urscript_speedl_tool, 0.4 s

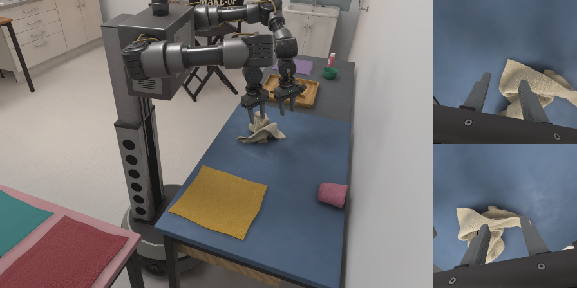R 192 700 1155, 19 98 -2, -84 15 -53, 46. L 335 703 1232, 16 99 -4, -89 13 -44, 43. Base. Camera 1668, 1 59 81, 100 -2 0

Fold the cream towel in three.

speedl(in_tool([-0.116, 0.075, 0.023, -0.21, -0.09, 1.08]), a=5) # right
rq_move(149) # right
speedl(in_tool([0.002, 0.006, 0.069, -0.30, -0.09, 1.32]), a=5) # left
rq_move(161) # left
set_base([0.000, 0.000, 0.000])
